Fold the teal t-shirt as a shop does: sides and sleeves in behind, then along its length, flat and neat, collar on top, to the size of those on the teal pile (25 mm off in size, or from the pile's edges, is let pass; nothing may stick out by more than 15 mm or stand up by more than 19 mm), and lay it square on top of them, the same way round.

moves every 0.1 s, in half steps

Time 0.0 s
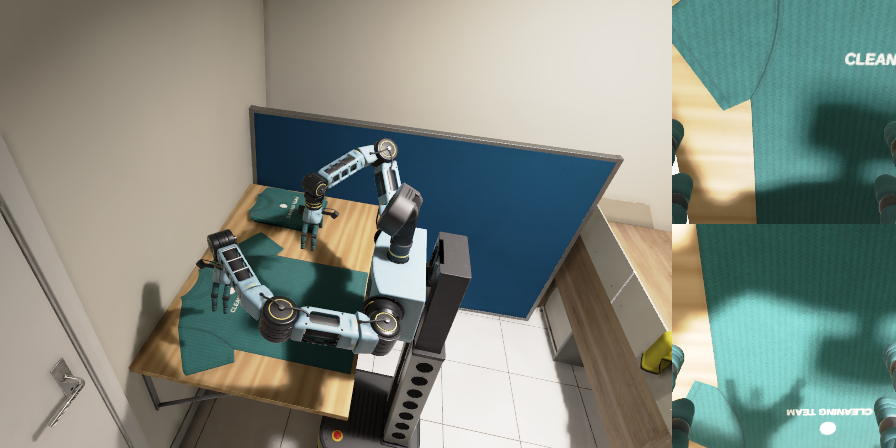C538 R497742540500600500482500402112t519434631i519566631m481566631r481434631e557677587 L432756477500600500518500598112t519566631i519434631m481434631r481566631e481711418

R502498498 L502498498
R502498502504502500500
R501494508508504501500
R501492514514508501500
R500490518518510502500 L502500498
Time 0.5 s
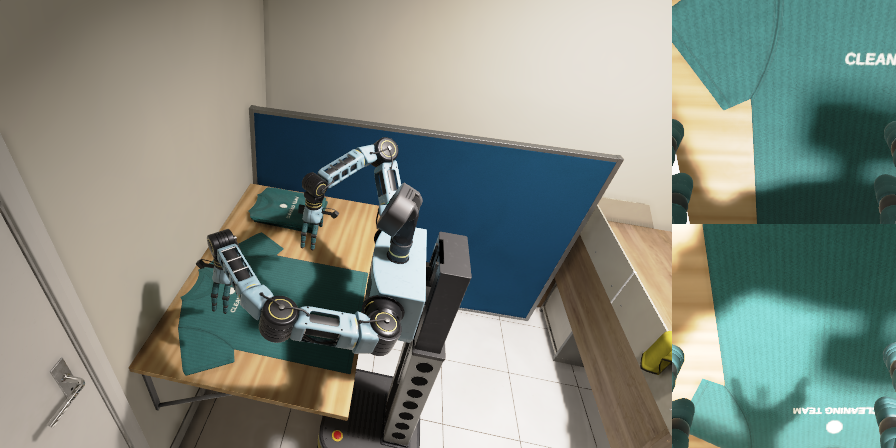C538 R497741542500600504480503402112t519434631i519566631m481566631r481434631e557676586 L432755477500600500518500598112t519566631i519434631m481434631r481566631e481711418

R498490522524514502500
R498488526526514500500e490482479
R498486528528516500500e483490485
R497486530528516500500e481498492
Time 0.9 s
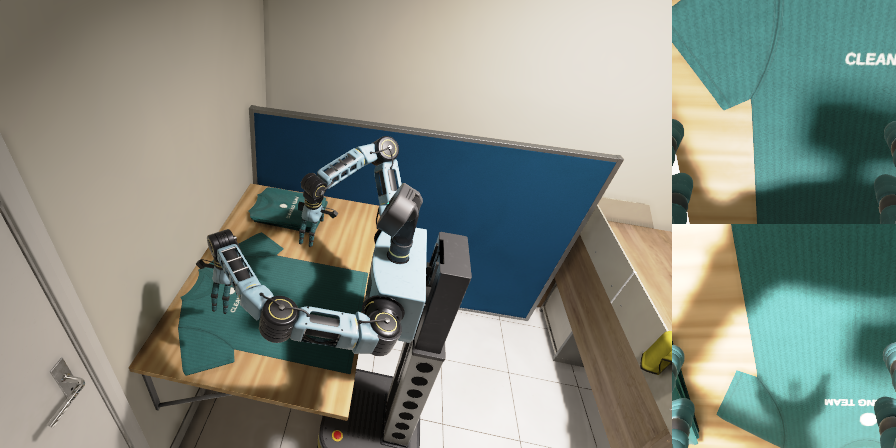C538 R496739546500598518472517405112t519434631i519566631m481566631r481434631e556673582 L432756477500600500518500598112t519566631i519434631m481434631r481566631e481711419

R499486532530516503500e476502494
R499486532532518503500e477496488
R497486532532518503500
R497486532532518501500e480486476
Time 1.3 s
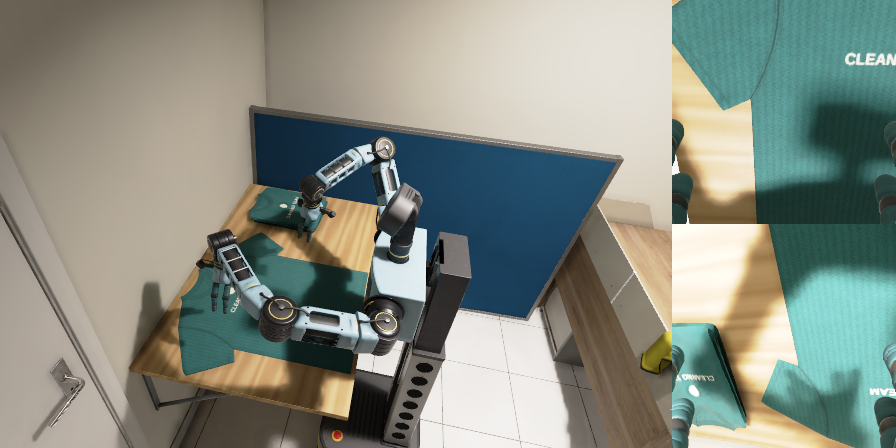C538 R495737552502594535462533413112t519434631i519566631m481566631r481434631e553672581 L432756477500600500518500598112t519566631i519434631m481434631r481566631e481711418

R497486532532516501500e475494482
R497486532532516501500e475496484
R497486532530516501500e477494482
R497486532528516502500
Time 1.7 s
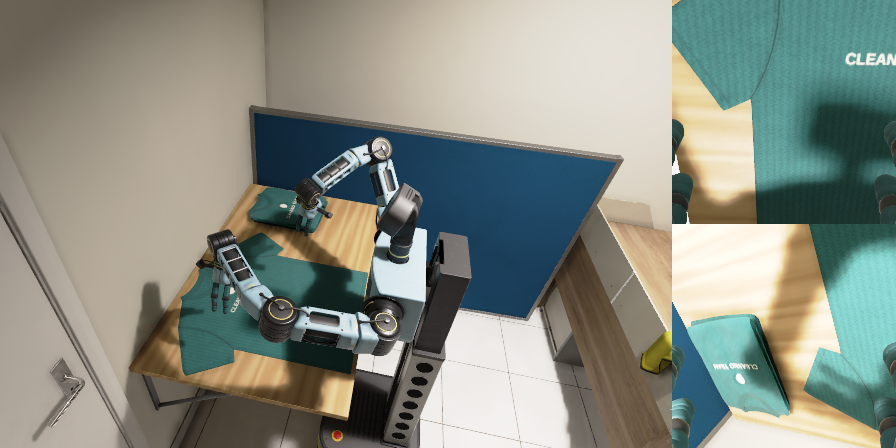C538 R494735559506586551454548425112t519434631i519566631m481566631r481434631e550671578 L432756477500600500518500598112t519566631i519434631m481434631r481566631e481711418

R500488528526516502500
R500490526526514502500e477498486
R498490522524512502500e474506494
R498492520520510500500e474512500
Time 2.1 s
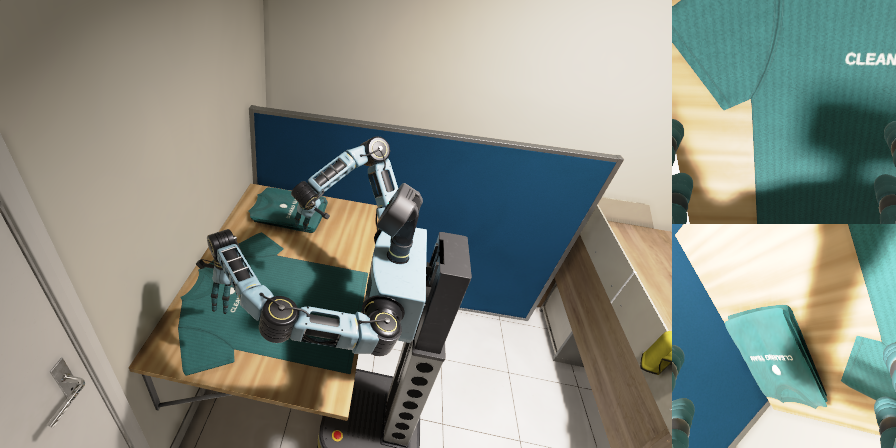C538 R494733564510577563448558437112t519434631i519566631m481566631r481434631e547670575 L432756477500600500518500598112t519566631i519434631m481434631r481566631e481711418

R499494514514508501500e482510500
R501496508
R502496502504502500500
R504498500
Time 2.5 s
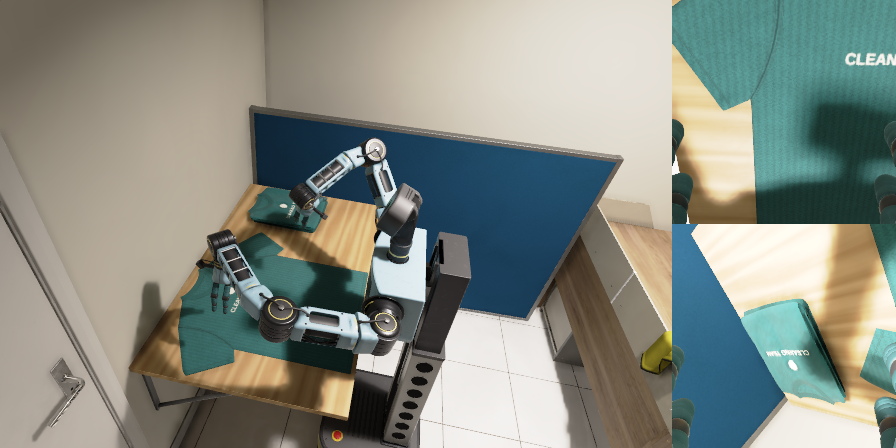C538 R494732566512573567445561443112t519434631i519566631m481566631r481434631e545671575 L432756477500600500518500598112t519566631i519434631m481434631r481566631e481711418

hold
hold
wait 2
R504498498
hold
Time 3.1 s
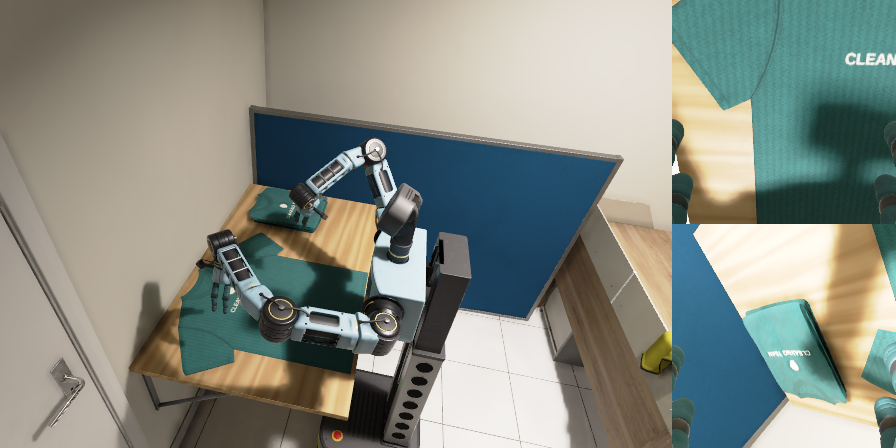C538 R494732566512573567446561443112t519434631i519566631m481566631r481434631e545671575 L432756477500600500518500598112t519566631i519434631m481434631r481566631e481711418

hold
hold
B500499500
B500492500
B499480501
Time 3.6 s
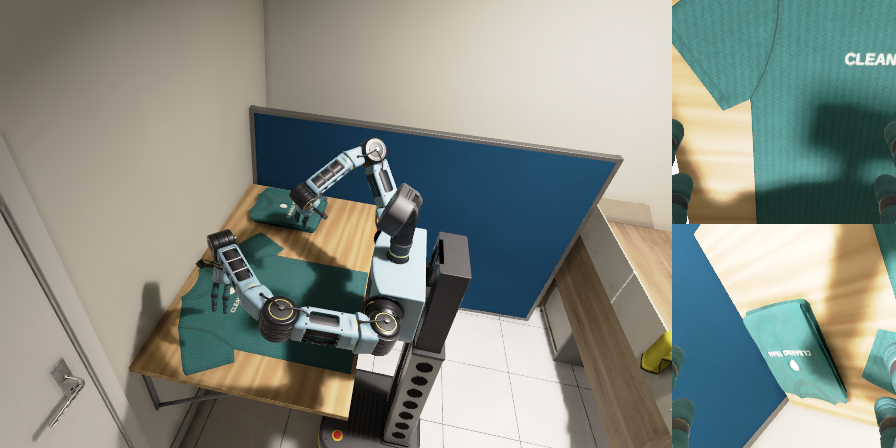C538 R494731566512573567446562443112t519434631i519566631m481566631r481434631e545671576 L432756477500600500518500598112t519566631i519434631m481434631r481566631e481711420

B498466501
B497455501
R507502511 B496447501
B496443501
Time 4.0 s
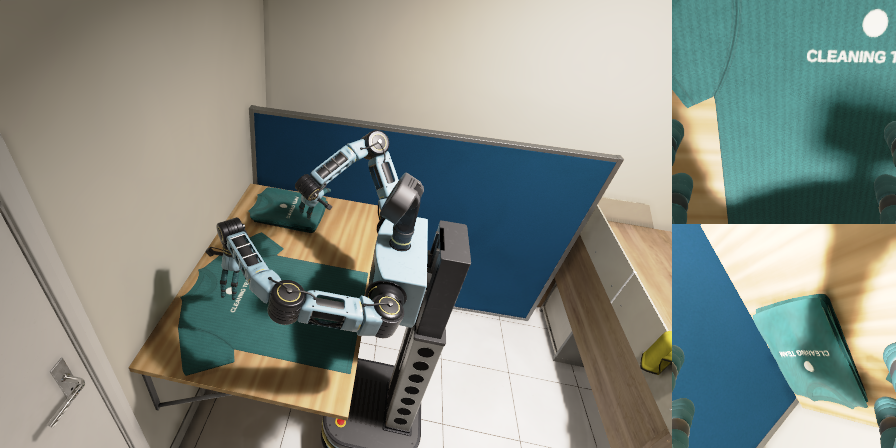C538 R498732584512573567446561443112t519434631i519566631m481566631r481434631e549671594 L436756495500600500518500598112t519566631i519434631m481434631r481566631e485711437

B497442501
B497445502
B497451502
B498460501
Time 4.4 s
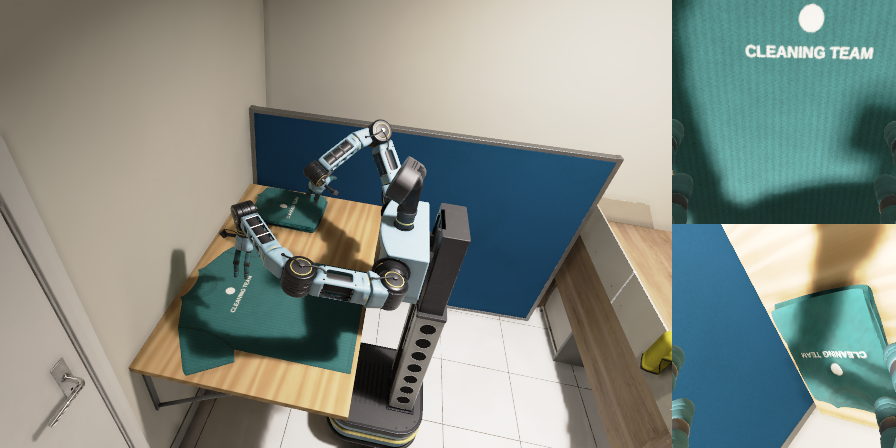C538 R503732607512573567446561442112t519434631i519566631m481566631r481434631e554671616 L442756517500600500517500599112t519566631i519434631m481434631r481566631e491711459

B499472500
B499485500
hold
hold
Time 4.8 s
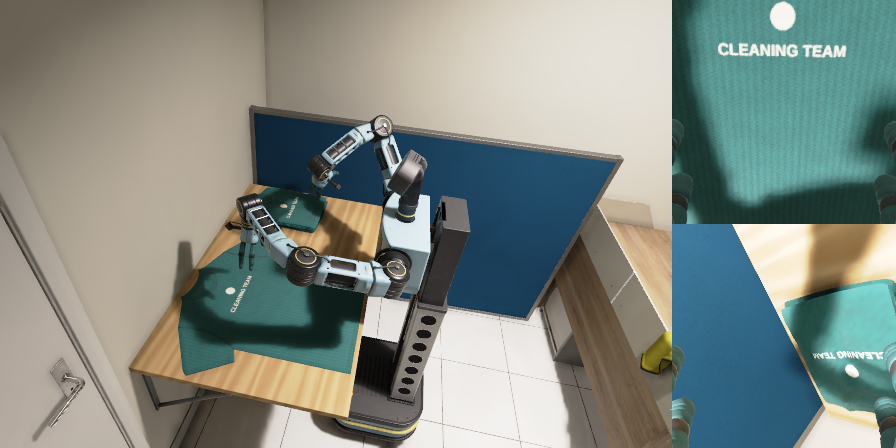C538 R505732614512573567446561442112t519434631i519566631m481566631r481434631e556671623 L444756525500600500517500599112t519566631i519434631m481434631r481566631e493711466

hold
hold
hold
hold
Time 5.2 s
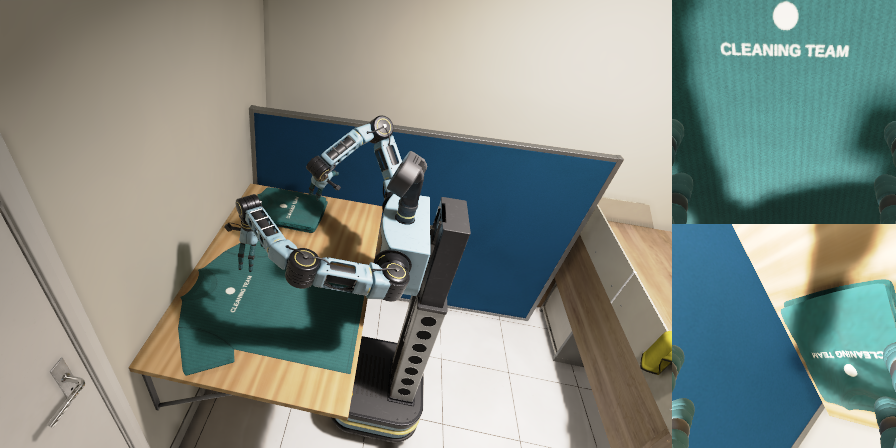C538 R505732614512573567446561442112t519434631i519566631m481566631r481434631e556671623 L444756524500600500517500599112t519566631i519434631m481434631r481566631e493711466

hold
hold
hold
B500500505
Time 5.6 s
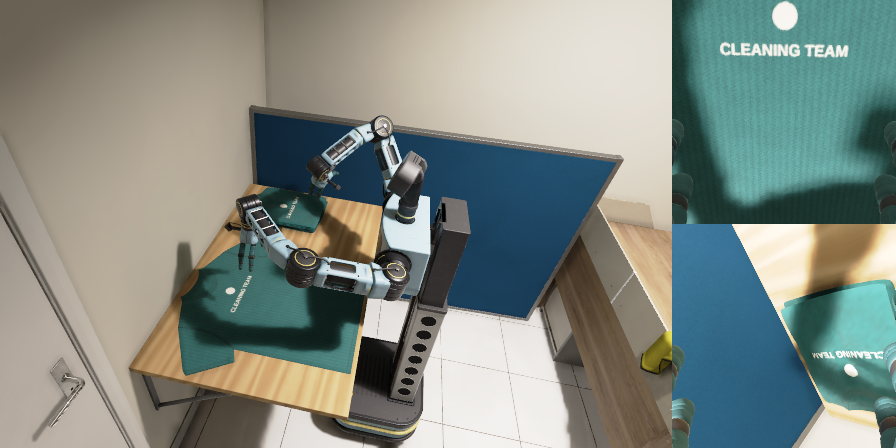C538 R505732614512573567446561442112t519434631i519566631m481566631r481434631e556671624 L444756524500600500517500599112t519566631i519434631m481434631r481566631e493711466

B500500512
B500500521
B500500529
B500500537
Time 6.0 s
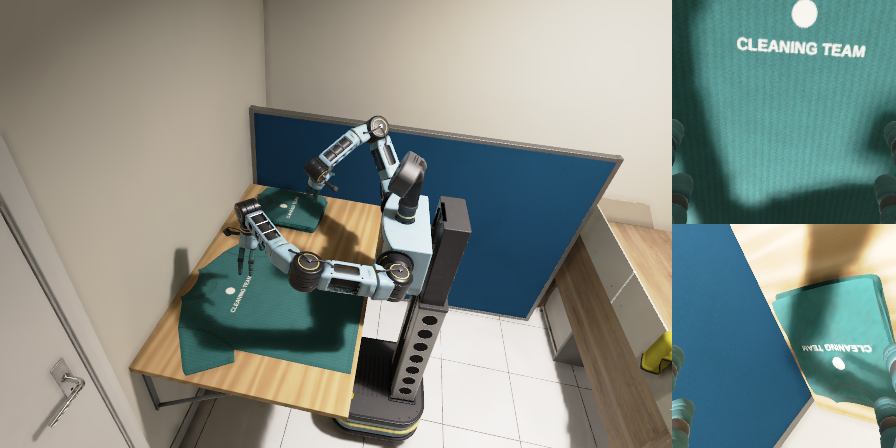C538 R500732609508573568449561439112t519434631i519566631m481566631r481434631e550671622 L444756516500600500511500599112t519566631i519434631m481434631r481566631e496711461

B500500545
B500500552
B500500558
B500500564
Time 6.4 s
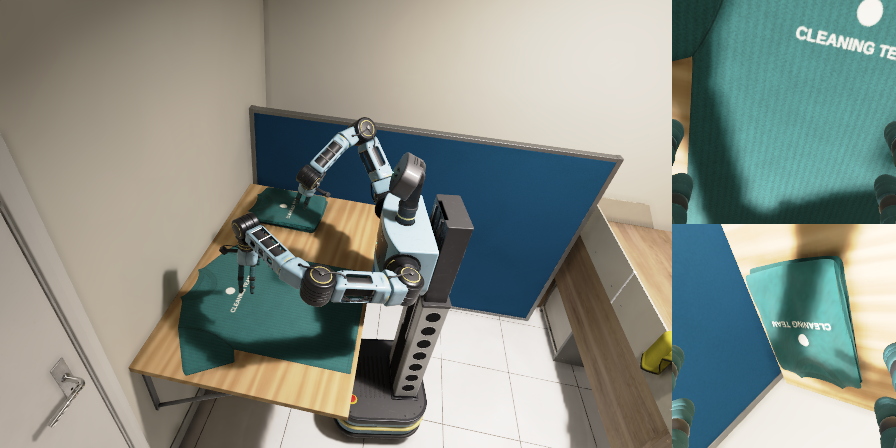C538 R488732595498573568459561433112t519434631i519566631m481566631r481434631e536671615 L447756495500600500497500600112t519566631i519434631m481434631r481566631e507711448

B500500570
B500500574
B500500578
B500500581
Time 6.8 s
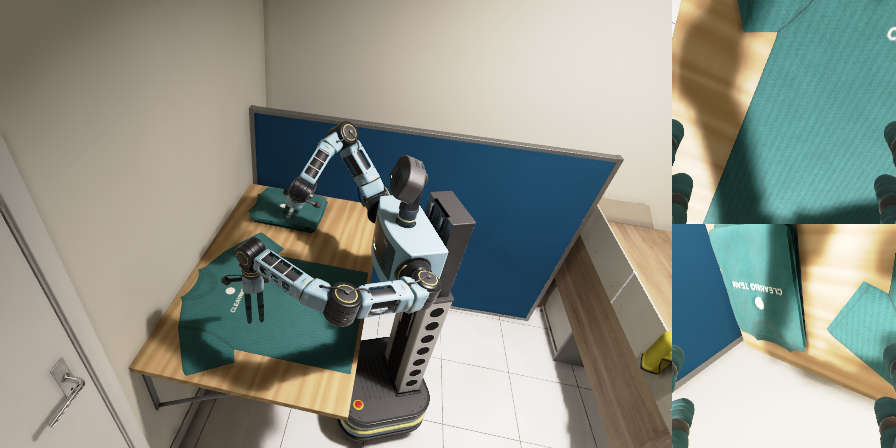C538 R475732572483573566474561425112t519434631i519566631m481566631r481434631e518671602 L456756465500600500475500597112t519566631i519434631m481434631r481566631e525711432

B500500583
B500500584
B500500584
B500500584
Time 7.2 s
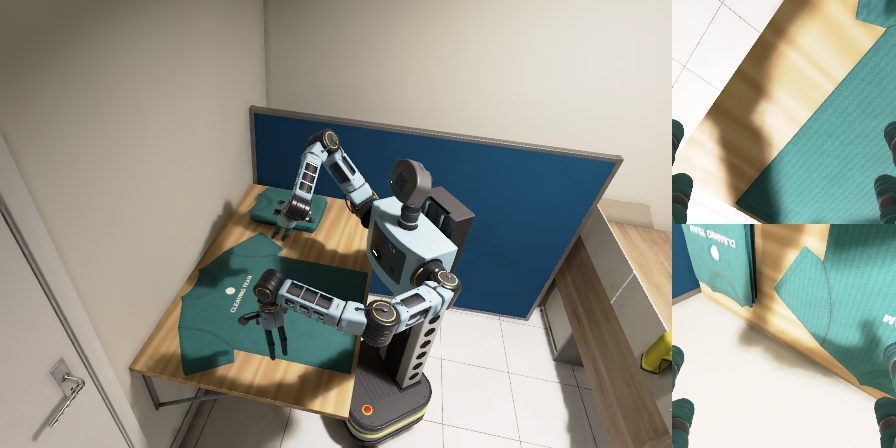C538 R467732542467573560494561421112t519434631i519566631m481566631r481434631e501671582 L475756434500600500452500588112t519566631i519434631m481434631r481566631e550711420

B500500583
B500500581
B500500578
B500500574
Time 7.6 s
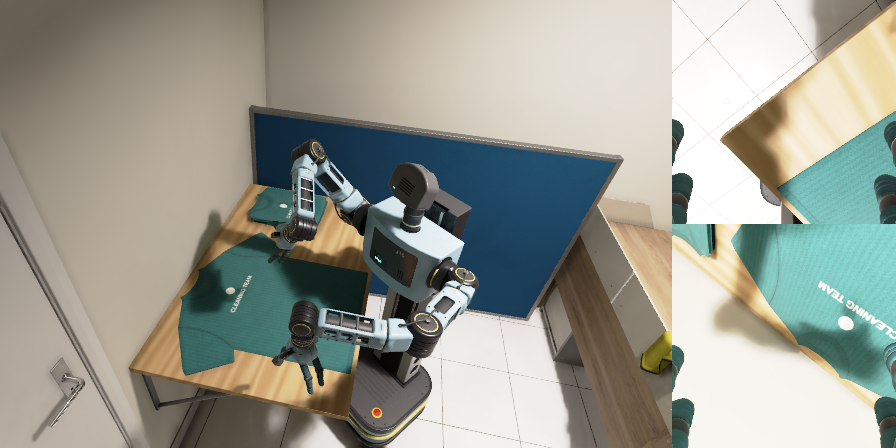C538 R466732513454573550513561422112t519434631i519566631m481566631r481434631e490671559 L500756410500600500432500574112t519566631i519434631m481434631r481566631e576711413

B500500570
B500500565
B500500559
B500500552
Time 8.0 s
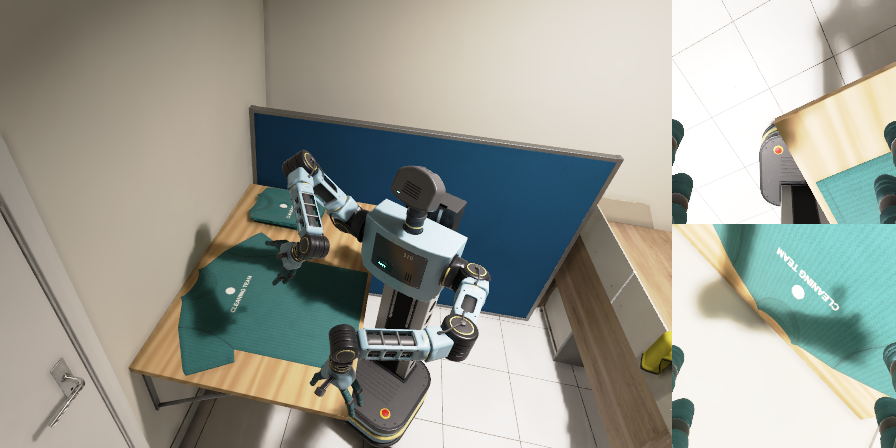C538 R471732489445573540527562426112t519434631i519566631m481566631r481434631e485671540 L524756395500600500419500559112t519566631i519434631m481434631r481566631e597711413

B500500545
B500500537
B500500529
B500500521
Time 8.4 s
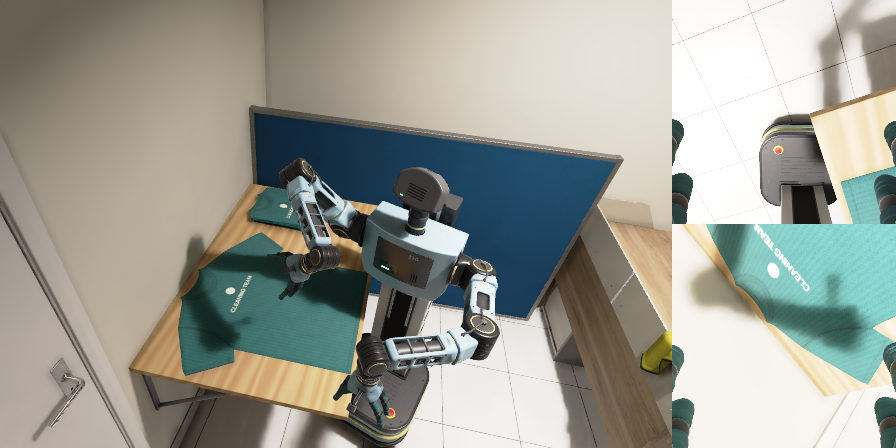C538 R476732476441573534536562430112t519434631i519566631m481566631r481434631e483671528 L539756388500600500413500550112t519566631i519434631m481434631r481566631e610711415

B500500513
hold
hold
B500500500
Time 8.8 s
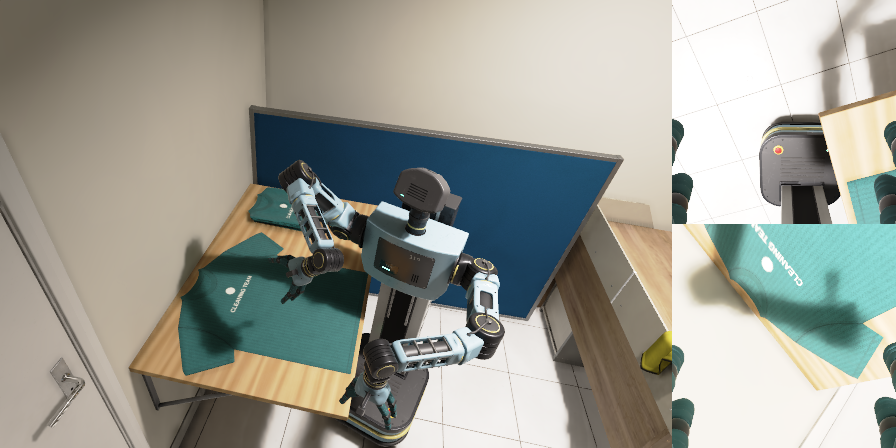C538 R477732474440573532537561431112t519434631i519566631m481566631r481434631e483671525 L542756387500600500412500548112t519566631i519434631m481434631r481566631e613711415

R502500502
R502504502501498494500
R502510504499494484500e499498514
R501518506496490472500e497496530
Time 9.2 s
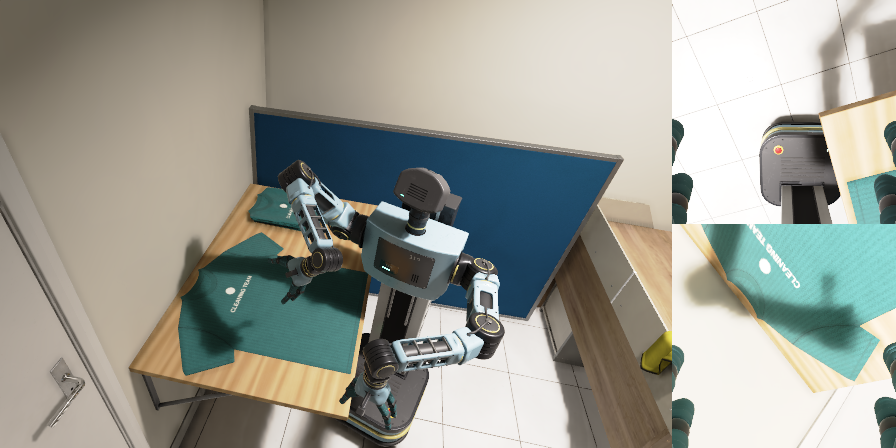C538 R477733474442575532540560431112t519434631i519566631m481566631r481434631e483671526 L542756387500600500412500547112t519566631i519434631m481434631r481566631e613711415

R503524508491486459500e498496544
R508530505486480447500e493500558
R514532495477472438500e492504570
R522530482464464431500e491510582
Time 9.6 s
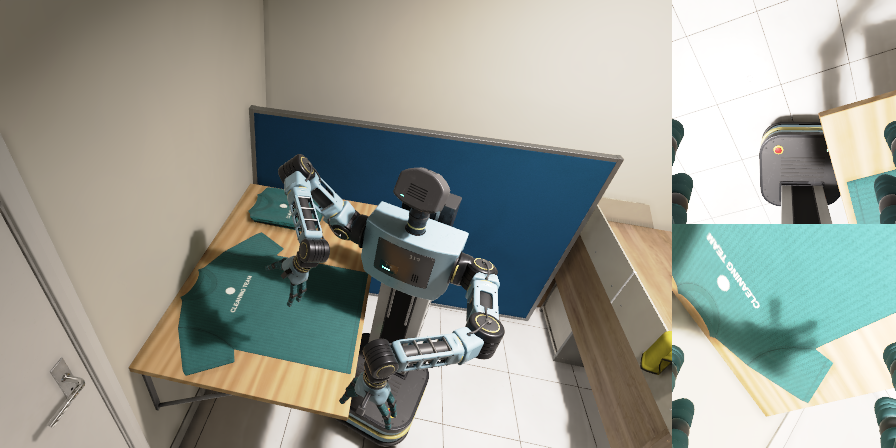C538 R478738474463590521562541434112t519434631i519566631m481566631r481434631e482671535 L542756387500600500412500547112t519566631i519434631m481434631r481566631e613711415

R531520466448458427500e490518592
R535500447428454428500e488530599
R534472429405452434500e487542603
R524436412384454446500e485556605
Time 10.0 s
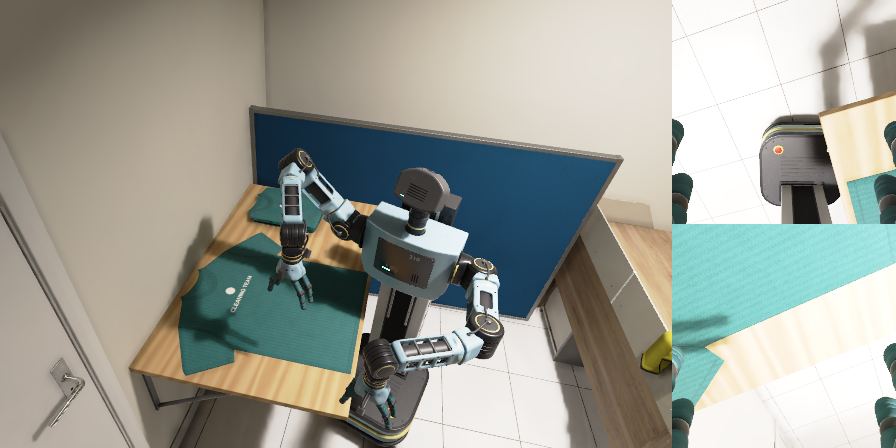C538 R484740465504598480585486449112t519434631i519566631m481566631r481434631e480675552 L542756387500600500412500547112t519566631i519434631m481434631r481566631e613711416

R504402404367464461500e481572601
R474370405355482478500e478586590
R439352419352506494500e475598578
R401354441361532508500e473608562
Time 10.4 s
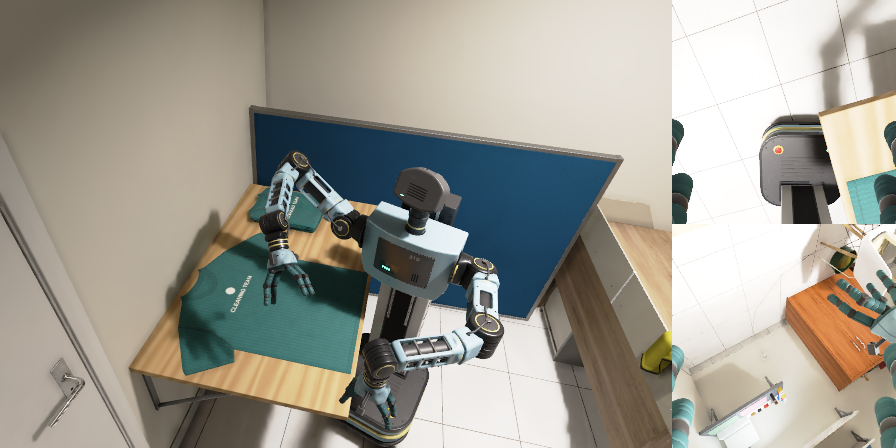C538 R482719447527552419584446493112t519434631i519566631m481566631r481434631e477688568 L542756387500600500412500547112t519566631i519434631m481434631r481566631e613711416

R370378467380558516500e468616541
R353424488410578518500e466612519
R354480500444588519500e462610495
R371550503489592517500e460598473
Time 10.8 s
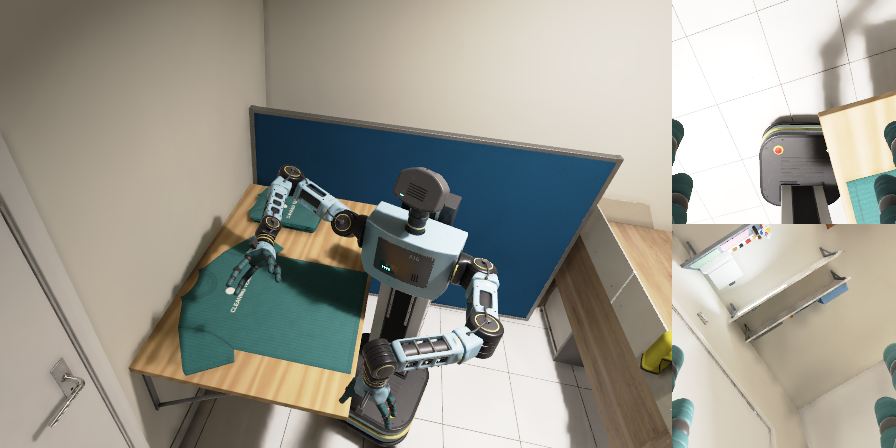C538 R457702443489495401587451493112t519434631i519566631m481566631r481434631e472707573 L542756387500600500412500547112t519566631i519434631m481434631r481566631e613711416

R412606499527584514500e454592452
R470616477544558500500
R505620462556536479500e455562410 Le496500504
R510640475566528457500e461542410
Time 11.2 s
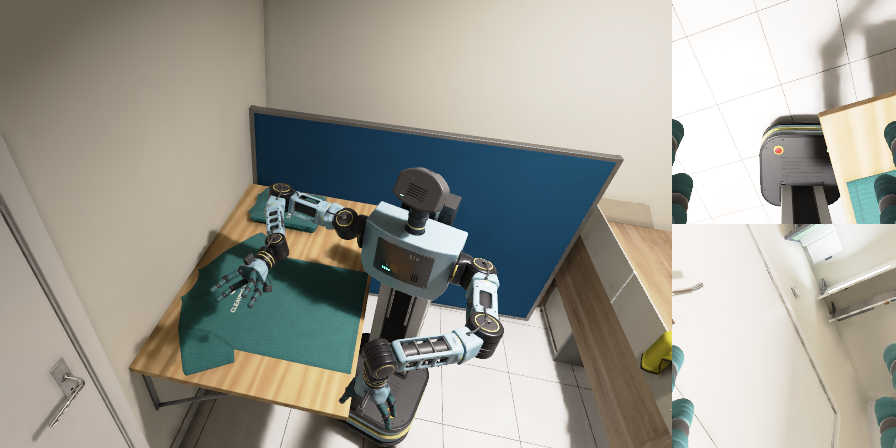C538 R446720440452512413577458452112t519434631i519566631m481566631r481434631e465721564 L542756387500600500412500547112t519566631i519434631m481434631r481566631e613711416

R488664519579532442500e476516434 Le498498502
R466678575584540431500e489504467
R460666621583546425500e495498492
R470644644575548422500e499498506
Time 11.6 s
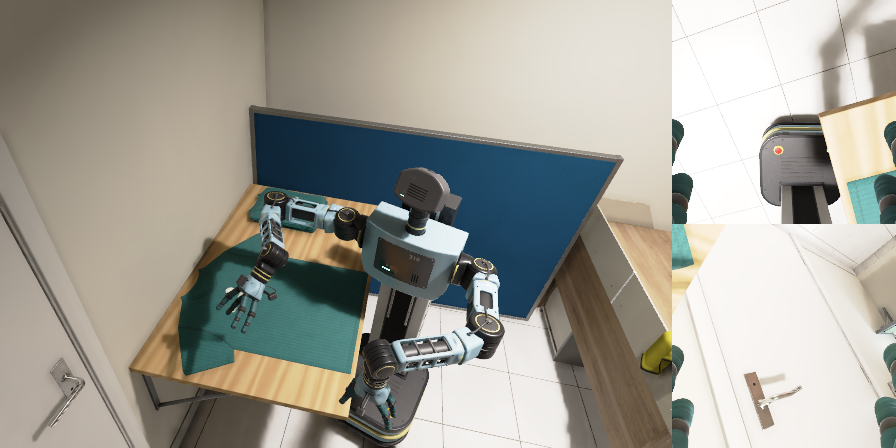C538 R441750449451565442548465420112t519434631i519566631m481566631r481434631e462723557 L542756387500600500412500547112t519566631i519434631m481434631r481566631e613711416

R483616655567550423500e505498514
R491590658556554426500e508498523
R495564654546556434500
R498542638537554441500
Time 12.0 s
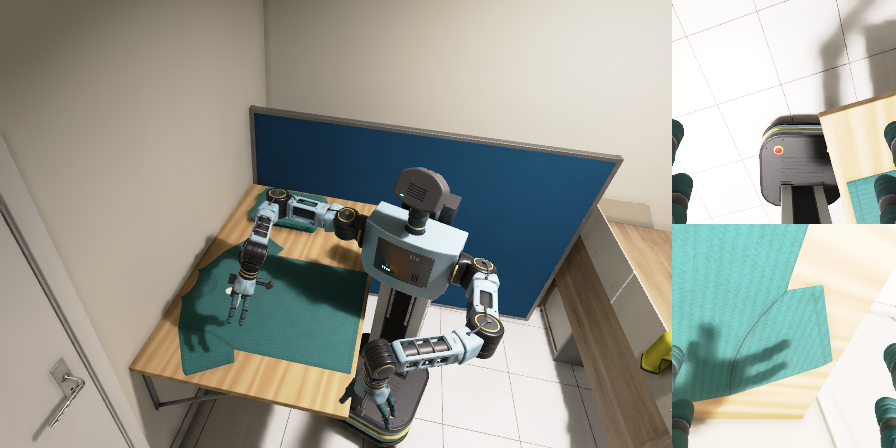C538 R439769476476595482510484402112t519434631i519566631m481566631r481434631e464722561 L542756387500600500412500547112t519566631i519434631m481434631r481566631e613711416

R502526617528546452500
R505514587521536464500
R503506558514526477500
R501502530
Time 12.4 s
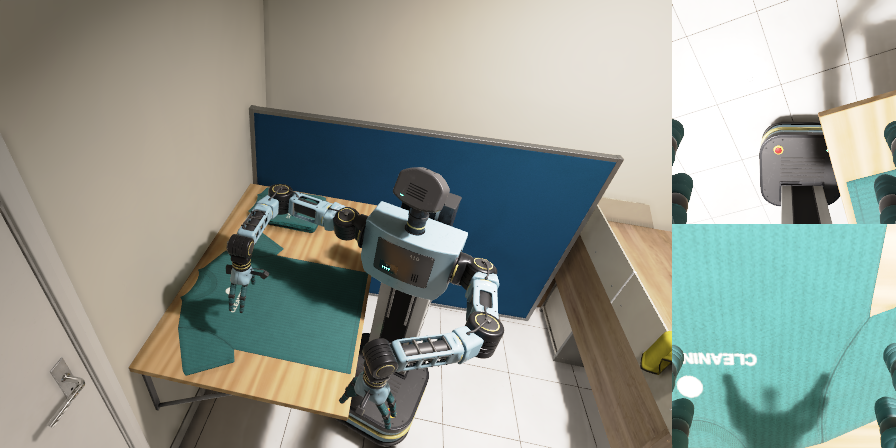C538 R440772492498600499485498401112t519434631i519566631m481566631r481434631e466721566 L542756387500600500412500547112t519566631i519434631m481434631r481566631e613711416

R501500514
R502498504500502498500
R502498502
hold
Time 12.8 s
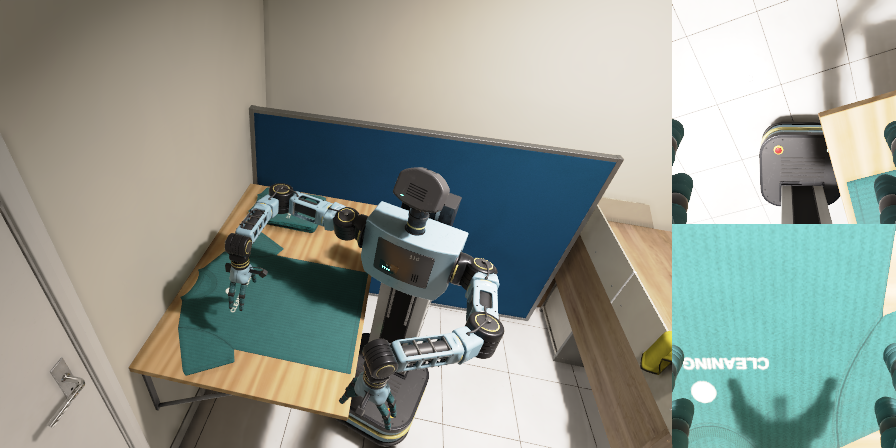C538 R440773494500600500482500402112t519434631i519566631m481566631r481434631e466721566 L542756387500600500412500547112t519566631i519434631m481434631r481566631e613711416

hold
R496500502t500508500i500492500m500492500r500508500 L501500508500496500500t500492500i500508500m500508500r500492500
R492502501t500512500i500488500m500488500r500512500 L501502514500490500500t500488500i500512500m500512500r500488500
R486502501t500511500i500489500m500489500r500511500 L500502520500484500500t500489500i500512500m500512500r500488500
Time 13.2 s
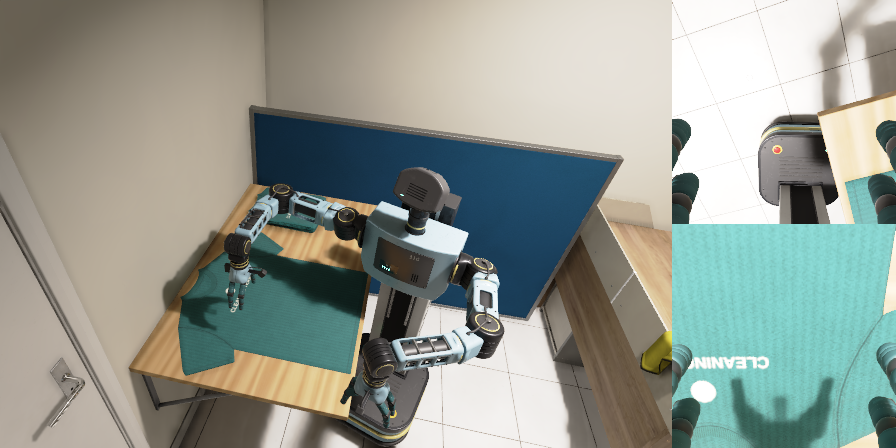C538 R439773494500600500482500402102t519441631i519560632m481560632r481440632e466721566 L542756388500600500411500546102t519559631i519440631m481440631r481560631e613711415

R484504501t500511500i500489500m500489500r500511500 L500504524500482500500t500489500i500511500m500511500r500489500
R480504500500500502500t500511500i500489500m500489500r500511500 L498504528500478500500t500489500i500511500m500511500r500489500
R478506500t500511500i500489500m500489500r500511500 L497506530500478500500t500489500i500511500m500511500r500489500
R476506502t500510500i500489500m500489500r500511500 L497506534500474500500t500489500i500511500m500511500r500489500
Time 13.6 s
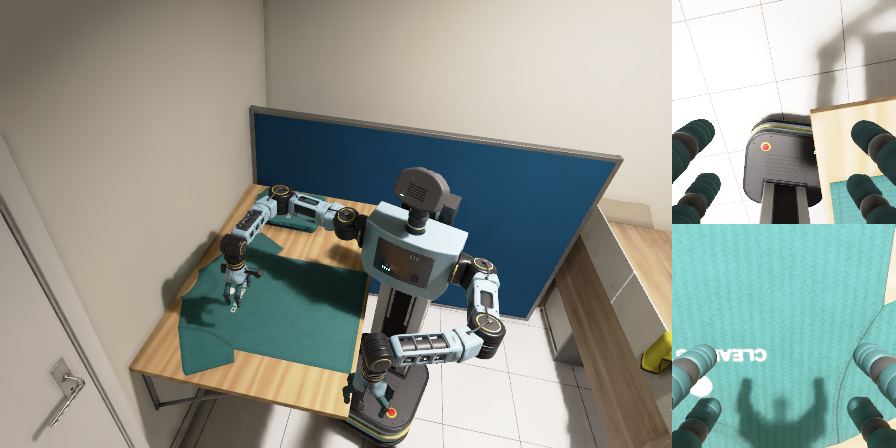C538 R435774494500600500482500402076t519455631i519547632m481547632r481453632e465721565 L541757392500600500406501534075t519545631i519453631m481453631r481547631e614711415

R474508502t500504500i500496500m500496500r500504500 L497508536500474502500t500497500i500505500m500505500r500495500
R472510502t500504500i500496500m500496500r500504500 L497510540500472502500t500486499i500521498m500521498r500478498
R470510501t500501500i500499500m500499500r500501500 L496512542502470500500t500497500i500505500m500505500r500495500
R468510501t500508499i500487499m500487499r500513499 L498514546502468500500t500484498i500523496m500523496r500477496
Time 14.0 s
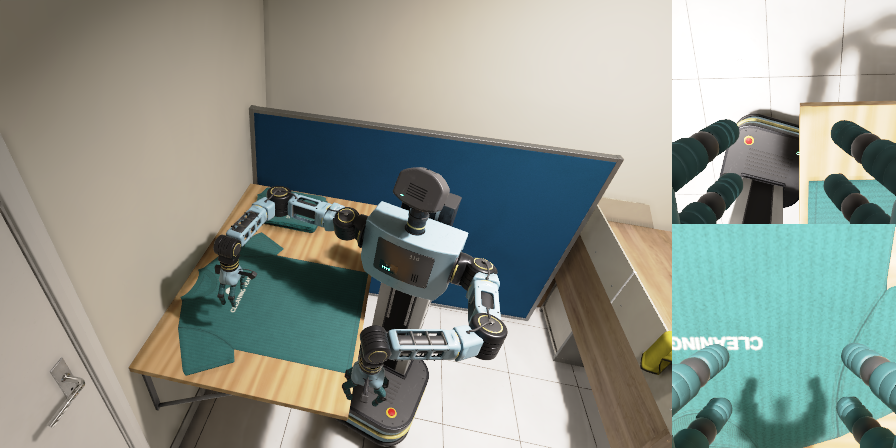C538 R430776494500600500482500402064t519461631i519541632m481541632r481459632e464722563 L540758399500600499402500518049t519534631i519468631m481468631r481532631e615711415

R468512501t500501500i500497500m500497500r500503500 L498516548502466500500t500504500i500494500m500494500r500507500
R468514503502500502500t500509499i500487498m500487498r500513498 L498516550500466500500t500506500r500508500
R468514503t500497500i500503500m500503500r500497500 L498518552500464500500
R466514503t500497500 L497520554500464500500
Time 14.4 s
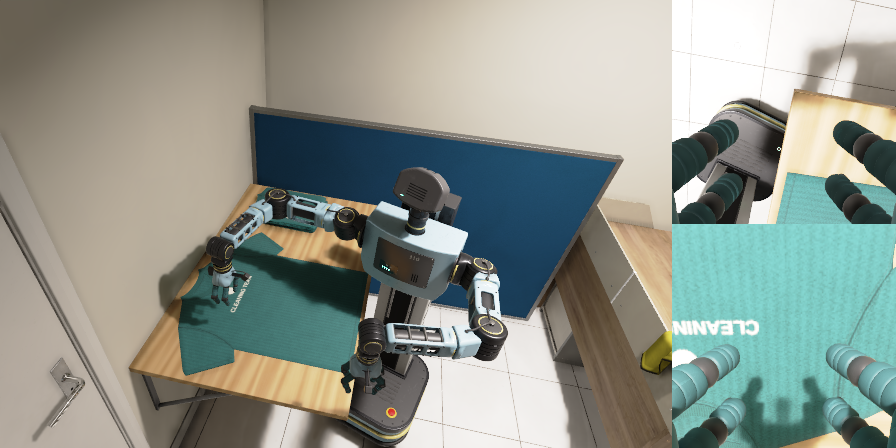C538 R424778494500600501482501402049t519467631i519532631m481532631r481468631e463723560 L539761407500600500400500498056t519537631i519465631m481465631r481536631e615712415

R464514503 L497522556502462500500
R464516503 L497524558502462500500
R464516503500502502500 L497526560502462500500
R464518503 L499528560500460500500
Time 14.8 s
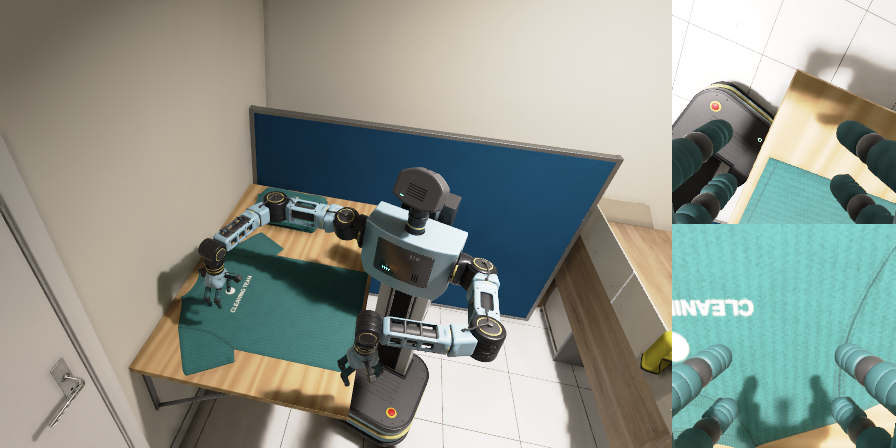C538 R417781495500600501482501402059t519462631i519537631m481537631r481463631e462725557 L538766417500600500403500476059t519538631i519462631m481462631r481537631e615713415

R465518505 L499528562500460500500
R465518505 L499530562500460500500
R465518505 L501530564500460500500
R463520505500500504500 L501530564500460500500
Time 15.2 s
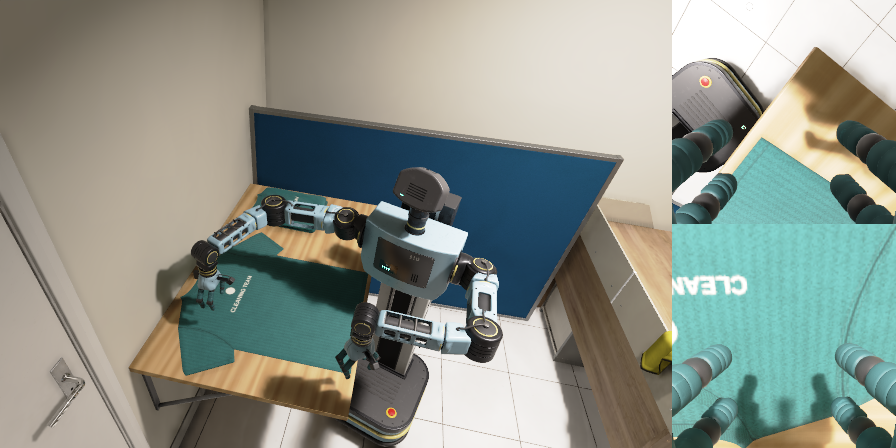C538 R411785495500600501482501402059t519462631i519538631m481538631r481462631e461726553 L537771427500600499412500453059t519538631i519462631m481462631r481538631e613715415

R465520505 L501530564502460500500
R465520507 L501532564502460500500
R467520507 L501534564502460500500
R465520507 L503534564500460500500
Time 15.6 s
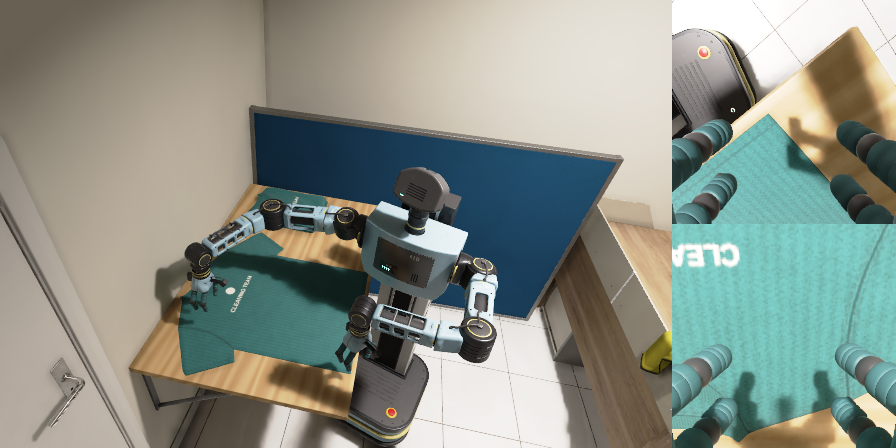C538 R404789496499600501482500402059t519462631i519538631m481538631r481462631e460728549 L537776438500600500425500434059t519538631i519462631m481462631r481538631e610716416

R465520507 L502532566500462500500
R465520509 L502532570500462502500
R465520509 L504532575500464502500
R465520507 L503532579502464500500
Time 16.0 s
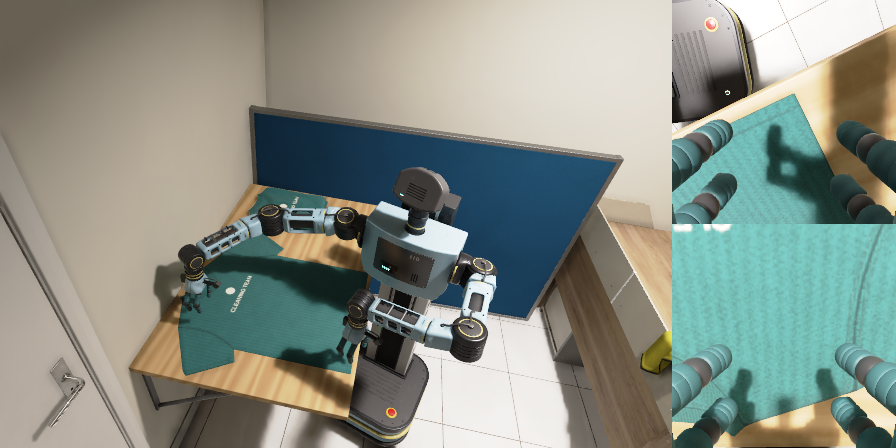C538 R398793497499600500482500402059t519462631i519538631m481538631r481462631e460730543 L536782450500600499442499418059t519538631i519462631m481462631r481538631e605718417

R465520507 L505534581502466500500
R469520505 L505536579502466500500e458510521
R475520506 L506536573500468500500e460512521
R484520505 L505536563500470500500e464514519
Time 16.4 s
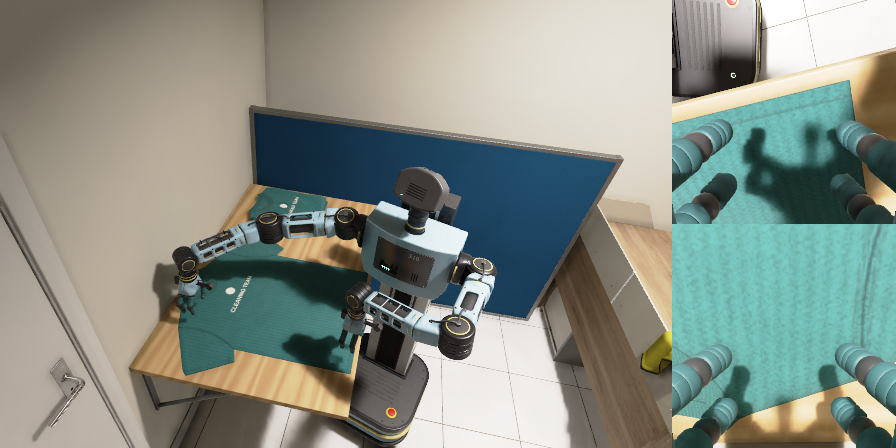C538 R392797498499600500481500402059t519462631i519538631m481538631r481462631e460732535 L537788463500600500460500408059t519538631i519462631m481462631r481538631e599720420

R490520505 L506538553500470500500
R496520504 L505540541502472500500
R500520502 L506540529500476500500
R504520500 L504540518500480502500
